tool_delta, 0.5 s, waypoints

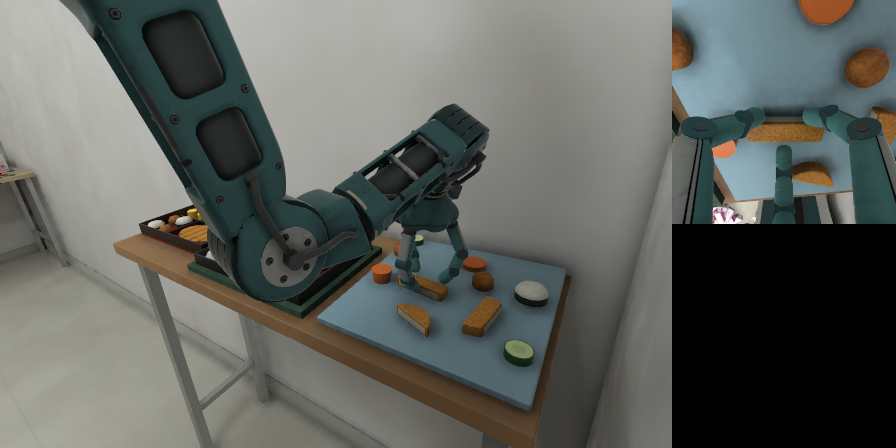R 121 309 506, 0 100 0, 25 0 -97, 45, tips 0 -31 152, 27 15 153, -26 15 152. Base. Camera 345, -3 38 92, 100 9 0

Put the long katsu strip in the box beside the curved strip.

R500500506500500500492t500505500i495497500m504498500 B500500500
